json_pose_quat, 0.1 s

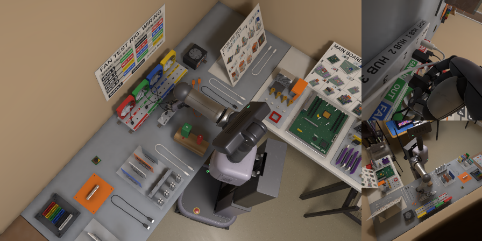R 437 -313 852, 82 -29 -50, 36 93 5, 3, tips 16 31 90, 14 55 92, 5 38 52, -9 37 47. Base. Camera 221 376 2443, 7 -36 -93, -95 -30 5
{"arm": {"position": [0.437, -0.313, 0.852], "rotation": [0.495, 0.173, 0.848, -0.071], "gripper": 0.003, "thumb": [0.016, 0.031, 0.090], "index": [0.014, 0.055, 0.092], "middle": [0.005, 0.038, 0.052], "ring": [-0.009, 0.037, 0.047]}, "base": [0.000, 0.000, 0.000]}

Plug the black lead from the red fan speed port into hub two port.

{"arm": {"position": [0.436, -0.314, 0.846], "rotation": [0.496, 0.173, 0.848, -0.072], "gripper": 0.000, "thumb": [0.021, 0.059, 0.063], "index": [0.024, 0.021, 0.062]}}
